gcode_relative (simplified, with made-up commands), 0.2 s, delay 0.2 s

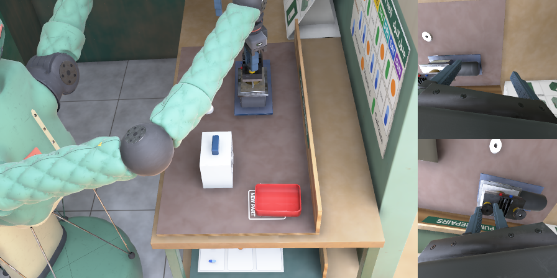R 684 387 193, 0 0 -100, -64 77 0, 26. L 534 619 238, 0 0 -100, 0 100 0, 110. Camera 1005 -724 1125, -27 62 -73, 95 31 -9

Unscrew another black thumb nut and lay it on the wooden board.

T1 G91 G1 X0.0 Y-0.1 Z0.7 A0.1 B0.0 C2.4 S0.2
T2 G91 G1 X0.0 Y0.1 Z0.0
